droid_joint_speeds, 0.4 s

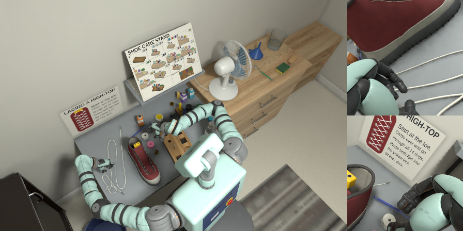R joints 70 50 -55 127 71 -103 124, 496 -60 200, 10 26 -96, 99 -3 10, 24, tips 13 21 105, 18 57 105, 4 58 106. L joints 60 43 -44 55 134 -102 -46, 561 232 40, -15 1 -99, 7 100 0, 6, tips 15 -26 90, 15 -53 92, 6 -36 62. Torso joints 233. Base. Camera -96 376 1505, 39 -39 -83, -68 -74 3

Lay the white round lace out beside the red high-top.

[0.00, 0.00, 0.00, 0.00, 0.00, 0.00, 0.00, 0.70, 0.000, 0.000, 0.000, 0.000, 0.000, 0.000, 0.000, 0.000, 0.000, 0.11, -0.38, -0.09, -0.06, -0.09, -0.20, -0.28, 0.93, 0.000, 0.000, 0.000, 0.000, 0.000, 0.000, 0.000, 0.000, 0.000, 0.000, 0.000, 0.000, 0.000]
